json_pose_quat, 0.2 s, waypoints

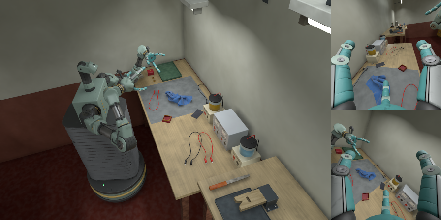R 392 -80 486, 61 79 -7, 79 -61 -1, 142, tips 0 -82 147, 71 41 147, -71 41 147. L 480 318 337, 53 -84 -6, -78 -52 36, 142, tips 0 82 147, 71 -41 147, -71 -41 147. Base. Camera 609 -1290 1285, -5 74 -67, 100 -1 -8
{"right": {"position": [0.392, -0.080, 0.486], "rotation": [0.302, -0.659, -0.321, -0.610], "gripper": 0.142, "thumb": [0.000, -0.082, 0.147], "index": [0.071, 0.041, 0.147], "middle": [-0.071, 0.041, 0.147]}, "left": {"position": [0.480, 0.318, 0.337], "rotation": [0.436, 0.693, -0.228, 0.526], "gripper": 0.142, "thumb": [0.000, 0.082, 0.147], "index": [0.071, -0.041, 0.147], "middle": [-0.071, -0.041, 0.147]}, "base": [0.000, 0.000, 0.000]}

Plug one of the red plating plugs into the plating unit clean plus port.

{"right": {"position": [0.394, -0.085, 0.485], "rotation": [0.304, -0.659, -0.319, -0.610]}, "left": {"position": [0.482, 0.313, 0.338], "rotation": [0.435, 0.695, -0.229, 0.525]}, "base": [0.010, -0.029, 0.012]}
